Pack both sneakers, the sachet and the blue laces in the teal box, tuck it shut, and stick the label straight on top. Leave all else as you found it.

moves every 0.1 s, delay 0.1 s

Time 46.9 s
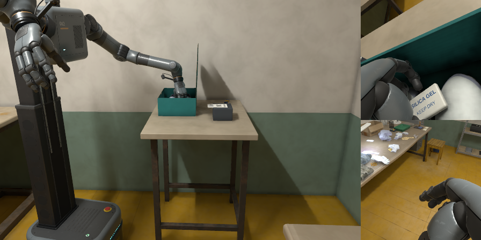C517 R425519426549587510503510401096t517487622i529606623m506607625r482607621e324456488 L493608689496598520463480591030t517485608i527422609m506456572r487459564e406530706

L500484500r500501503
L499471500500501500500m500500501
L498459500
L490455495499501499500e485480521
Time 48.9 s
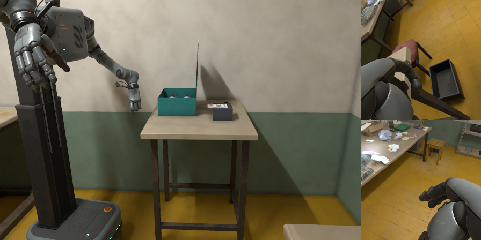C517 R425519426549587510503510401096t517487622i529606623m506607625r482607621e324457488 L424615653502600506472495596030t517485608i527422609m506456575r487460567e354526719

L458529480497503501500e476511485
L458529481e477509485
L458529481498502500500e479508486
L458529481497502500500e480508485
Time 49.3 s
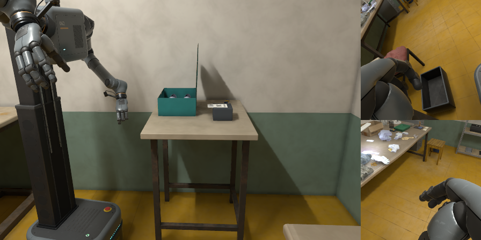C517 R425519426549587510503510401096t517487622i529606623m506607625r482607621e324456488 L405627644502600503475498597030t517485608i527422609m506456575r487460567e344530713

L458529481497502500500
L458529481498502500500
L458529482498502500500
L458528482498502500500
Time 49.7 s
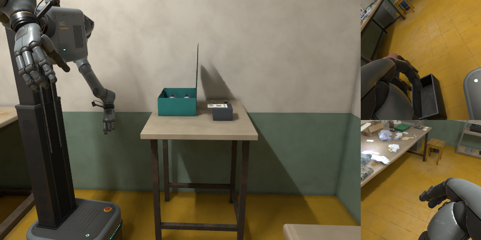C517 R425519426549587510503510401096t517487622i529606623m506607625r482607621e324456488 L387640637501600499478501597030t517485608i527422609m506456575r487460567e336533706

L460527483498502500500
L466523486
L476516490499501500500
L486509494
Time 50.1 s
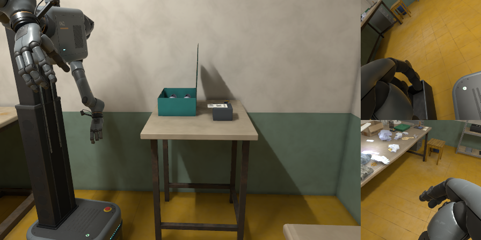C517 R425519426549587510503510401096t517487622i529606623m506607625r482607621e324456488 L372650631501600497480503598030t517485608i527422609m506456575r487460567e332536701

L495504498
hold
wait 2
Rm500493500r500499500
Rm500467495r502480501
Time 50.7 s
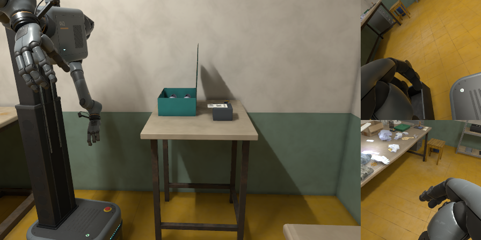C517 R425519426549587510503510401096t517487622i529606623m506607625r482607621e324456488 L371651630501600497480504598030t517485608i527422609m506456575r487460567e332537700

Ri500499500m500444474r504448488
Rm500448458r505437459
Rm500470460r503457448
Rr501484459
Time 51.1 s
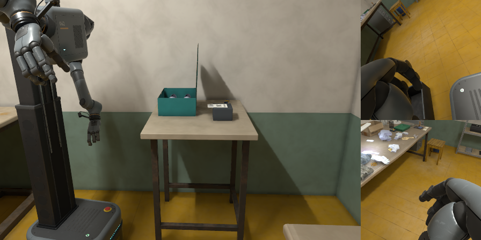C517 R425519426549587510503510401072t517487622i529605624m506548593r487546597e324456488 L371651630501600497480504598030t517485608i527422609m506456575r487460567e332537700

Rm500497491
Rm500500495r500500494
Rm500500496
R501504502501499500500
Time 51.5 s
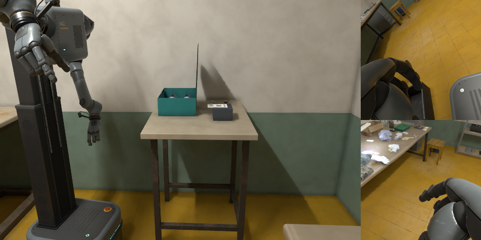C517 R425519426549587510503510401071t517487622i529605623m506543577r487540568e324456488 L371651630501600497480504598030t517485608i527422609m506456575r487460567e332537700

R505512505503498499500
R509524508505496498500
R512536511507494497500
R514546514508493496500
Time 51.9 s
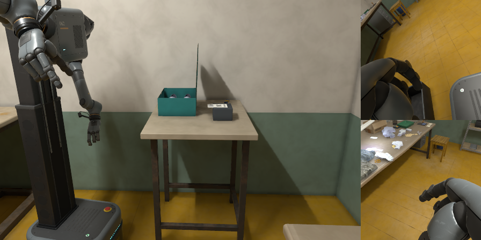C517 R427526429550585517507516401071t517487622i529605623m506544575r487540567e327459485 L371651631501600497480504598030t517485608i527422609m506456575r487460567e332537700

R514553515508494495500
R512558513507495494500
R508561510505497495500
R502562505502500497500
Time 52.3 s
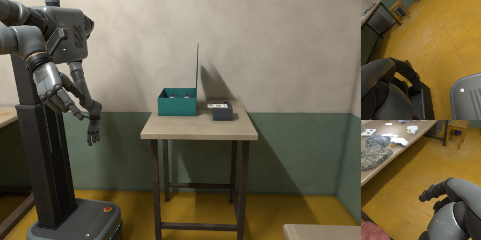C517 R433549435554578531517525405071t517487622i529605623m506544575r487540567e334467480 L371651630501600497480504598030t517485608i527422609m506456575r487460567e332537700

R496561500498502500500e523520492
R489559495495503502500e524517494
R484554490492504505500
R476550486490505508500 L500500500
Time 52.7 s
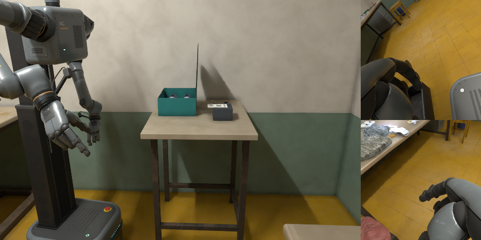C517 R433571435555579529516524404071t517487622i529605623m506544575r487540567e341473477 L371651630501600497480504598030t517485608i527422609m506456575r487460567e332537700

R477538484489504507500
R478530486490503507500e514509499
R482520489493502506500e509508499
R489511493495501504500e507503500
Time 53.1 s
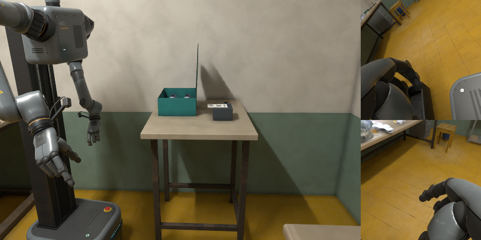C517 R423589428547587514508511401071t517487622i529605623m506544575r487540567e350477476 L371651630501600497480504598030t517485608i527422609m506456575r487460567e332537700

R496503497497501502500e503501500
Re501500500
hold
hold
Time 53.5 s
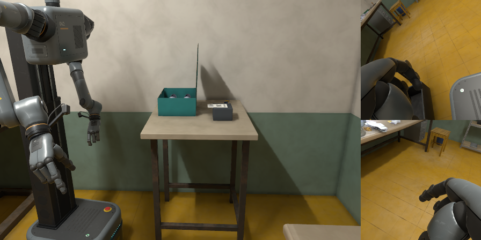C517 R420592427543590509507507400071t517487622i529605623m506544575r487540567e351478476 L371651630501600497480504598030t517485608i527422609m506456575r487460567e332537700

hold
B500500504
R500500500 B500500512
B500500522
R501500501 B500500532
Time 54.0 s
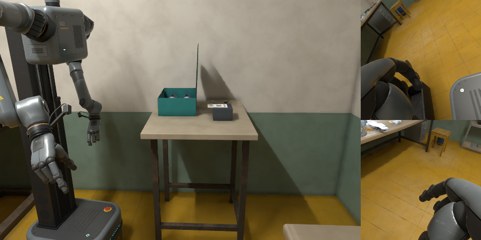C517 R422592427543590510508507401071t517487622i529605623m506544575r487540567e353478476 L371651631501600497479503598030t517485608i527422609m506456575r487460567e331537700

R502500501 B500500540
B500500548
B500500555
B500500561
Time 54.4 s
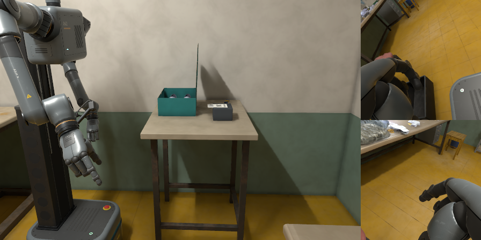C517 R442592438542590515519507402071t517487622i529605623m506544575r487540567e368478479 L368651634502600497468504595030t517485608i527422609m506456575r487460567e321537698

B500500567
R501499501 B500500573
B500500577
R501500501 B500500580
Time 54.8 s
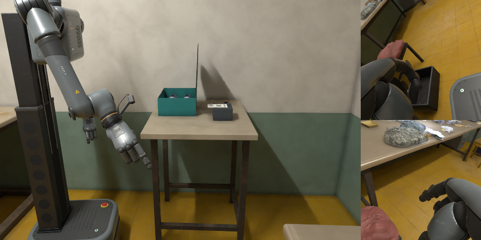C517 R477592465537590524540507409071t517487622i529605623m506544575r487540567e399478489 L361651639502600497448504585030t517485608i527422609m506456575r487460567e298537691

L499500500 B500500582
L499500500 B500500584
B500500584
B500500582
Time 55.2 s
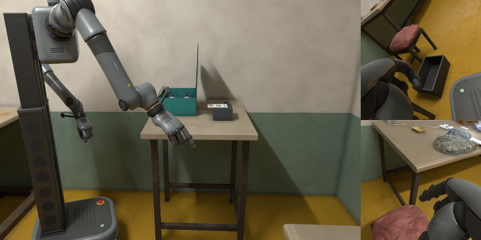C517 R504592497531590531559507419071t517487622i529605623m506544575r487540567e420478502 L354651643503600498431504572030t517485608i527422609m506456575r487460567e283537681

B500500580
B500500577
B500500574
B500500569
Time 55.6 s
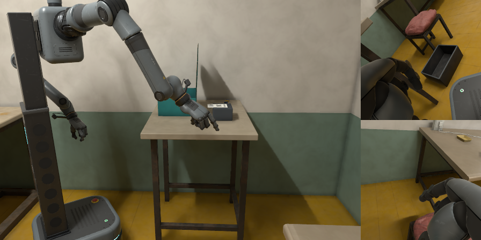C517 R527592545522590538578507438071t517487622i529605623m506544575r487540567e447478530 L343651645503600499414504551030t517485608i527422609m506456575r487460567e264537662

B500500562
R499500499 B500500555
B500500548
B500500541
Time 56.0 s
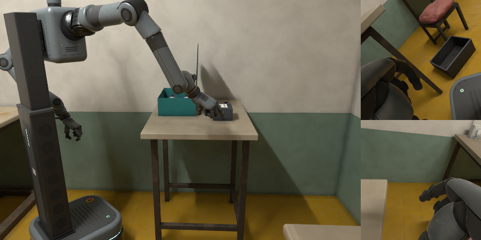C517 R535592579515590541588507453071t517487622i529605623m506544575r487540567e458478549 L336651645504600499406504535030t517485608i527422609m506456575r487460567e256537648

R500499499 B500500531
B500500522
R500500499 B500500514
R500500498 L501500500
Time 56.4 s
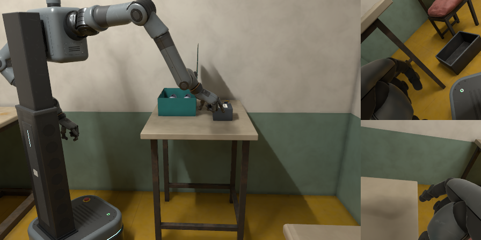C517 R537592595511590542591507460071t517487622i529605623m506544575r487540567e461478557 L333651645504600500404504527030t517485608i527422609m506456575r487460567e253537642

B505500500
B514500499
L500500501 B525500499
L501500502499500500500 B534500499
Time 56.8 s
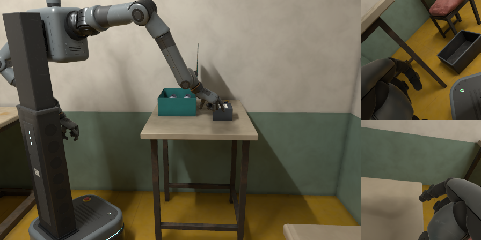C517 R539591599511590543592507461071t517487622i529605623m506544575r487540567e465478562 L335651647504600500404504526030t517485608i527422609m506456575r487460567e257537645

B542500499
B549500500
B556500500
B561500500
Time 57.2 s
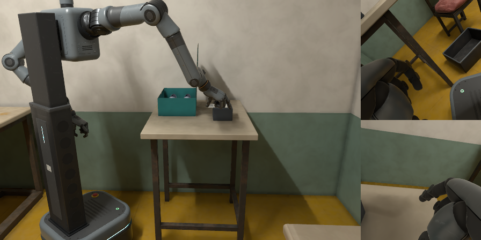C517 R549592612511590543592507461071t517487622i529605623m506544575r487540567e474478573 L346651660504600499404504526030t517485608i527422609m506456575r487460567e266537657

B565500500
B568500500
B569500500
B570500499
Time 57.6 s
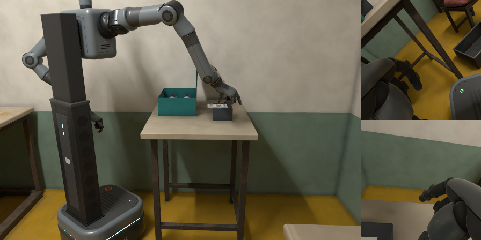C517 R567592633511590543592507461071t517487622i529605623m506544575r487540567e492478594 L363651681504600499404504526030t517485608i527422609m506456575r487460567e283537679

L500500500 B568500499
B565500499
B561500500
B556500500
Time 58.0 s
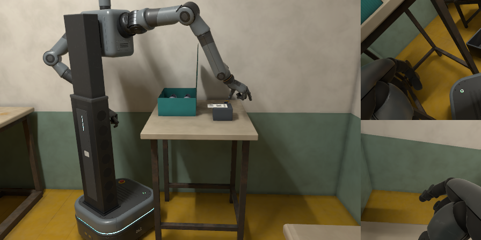C517 R586592656511590543592507461071t517487622i529605623m506544575r487540567e510478617 L382651704504600499404504526030t517485608i527422609m506456575r487460567e302537702

B550500500
B542500500
B533500500
B524500500
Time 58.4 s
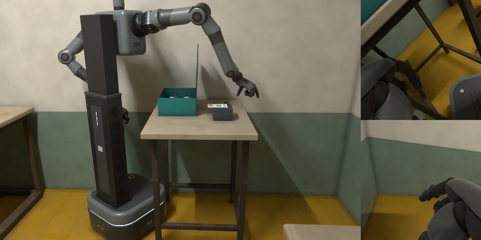C517 R601592674511590542592507461071t517487622i529605623m506544575r487540567e526478636 L397651723504600499404504526030t517485608i527422609m506456575r487460567e318537721

B515500500
B506500502
B502500512
B503500529
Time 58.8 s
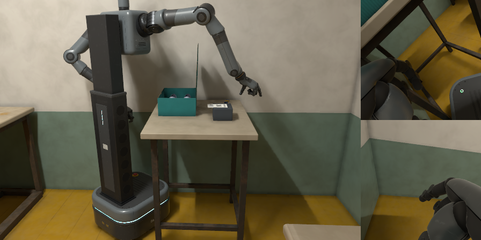C517 R604592678511590543592507461071t517487622i529605623m506544575r487540567e529478640 L400651727504600499404504526030t517485608i527422609m506456575r487460567e320537724

R499499502 L499500500 B506500548
R501501505 B507500559
B507501562
R500500501 B507500555
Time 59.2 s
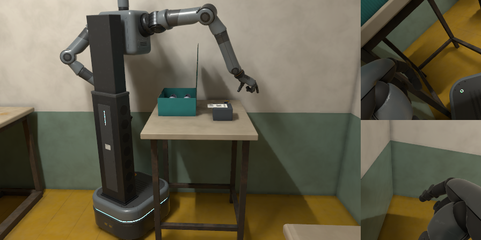C517 R605592703506590544596507472071t517487622i529605623m506544575r487540567e535478656 L397651727504600500401504515030t517485608i527422609m506456575r487460567e318537715

B505500540
B502500520
R500500497
R501500496
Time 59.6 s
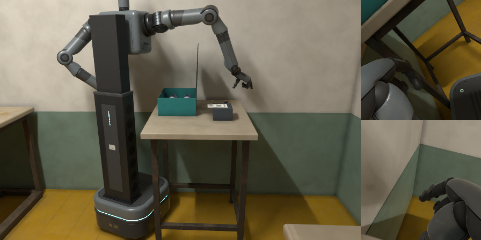C517 R602592731500590544599507485071t517487622i529605623m506544575r487540567e539478674 L393651727504600500400504502030t517485608i527422609m506456575r487460567e316537705

R501500498
hold
hold
hold
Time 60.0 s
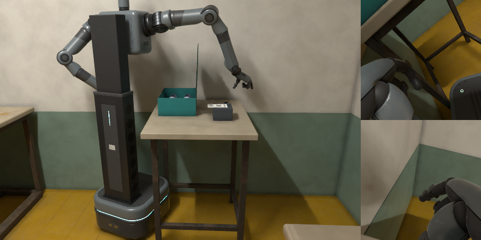C517 R603592729501590544598507484071t517487622i529605623m506544575r487540567e539478673 L393651727504600500400504502030t517485608i527422609m506456575r487460567e316537706

hold
R499500500i500498501
R496503503t500505502i500495502
R492506507i499493501
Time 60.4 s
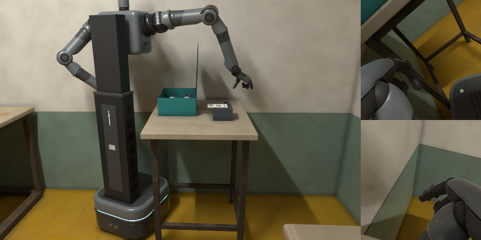C517 R603592729501590544598507484071t517487622i529605624m506544575r487540567e539478673 L393651727504600500400504503030t517485608i527422609m506456575r487460567e316537706

R489508509t500504501
R488508509t500504501i500496500
R488508509t500505501i500498500
R489508509t500515502i499488502m500500498r500500498
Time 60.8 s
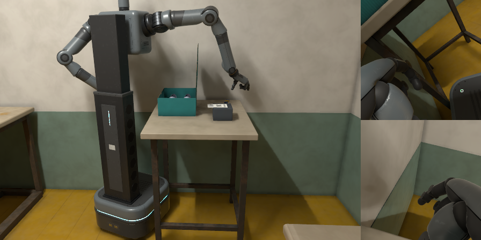C517 R599595732500590544598507484062t517492623i528597625m506544575r487540567e540479676 L393651727504600500400504502030t517485608i527422609m506456575r487460567e316537706

R489509508t500505500i500495500m500501500r500499500
R489508508m500500501r500500501
R489508508t500499499i500501499m500500501r500500501
R489508509t500502499i500497497
